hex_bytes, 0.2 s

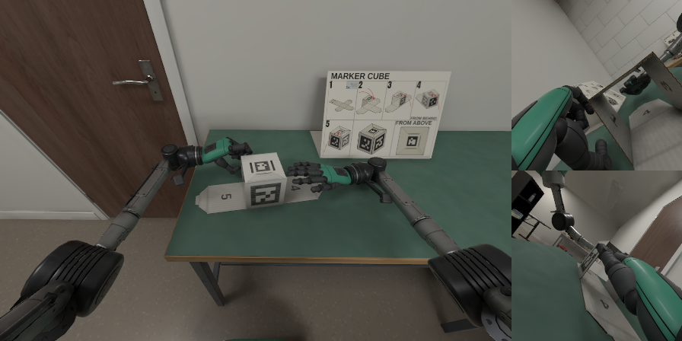R 154 448 361, -72 69 -11, -68 -73 -10, 28, tips 55 104 74, 26 140 102, 4 153 102, -17 145 98, -39 123 85. L -31 392 443, 78 61 11, -60 79 -10, 27, tips 17 -18 106, 16 -76 107, 6 -44 75, -10 -40 67, -21 -39 60. Base. Head 0 34. Camera 1258, 0 69 72, 100 0 0

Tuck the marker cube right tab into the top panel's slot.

800800800800800800B508008008008008008008008008008008008008008008008037E9821800800800B7F800800800800800800800800800800800800800800800800800800800800
